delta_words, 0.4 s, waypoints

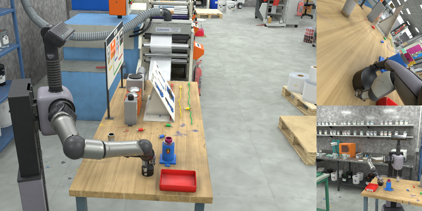R -31 926 1366, 0 100 0, 26 0 97, 51, tips 13 7 104, 20 71 106, 5 71 106, -9 37 47. Base. Camera 945, 1 40 92, 100 -2 0

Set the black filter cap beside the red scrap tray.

R right 0 open 10t500494500i500505500m500505500r500500500 B500500500
